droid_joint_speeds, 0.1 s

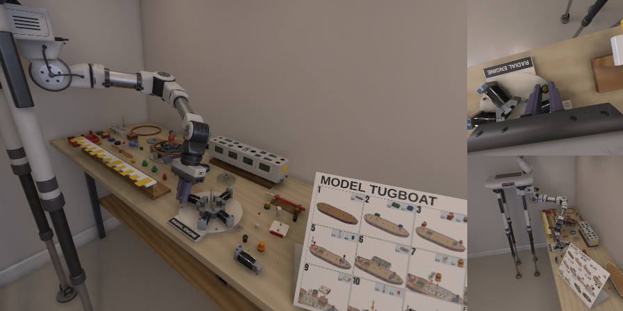R joints 17 86 105 98 80 69 -110, 382 -464 52, -29 1 -96, 3 100 0, 15. Torso joints 672. Base. Camera -35 -945 501, 75 52 -41, 60 -80 8

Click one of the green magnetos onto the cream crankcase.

[0.01, 0.00, 0.00, -0.01, 0.00, -0.01, 0.00, 0.93, 0.000, 0.000, 0.000, 0.00]
